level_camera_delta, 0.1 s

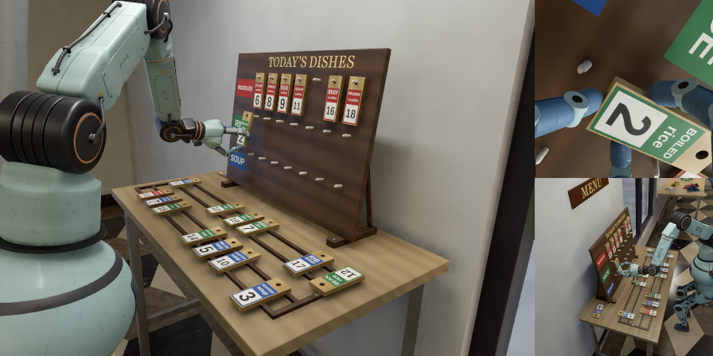R -86 240 1230, 80 26 55, 22 -97 14, 45, tips 0 -26 144, 29 14 145, -30 14 146. Base. Camera 1201, 0 29 96, 100 -1 0

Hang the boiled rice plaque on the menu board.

R504500503500500499485t500507498i483493493m519494494
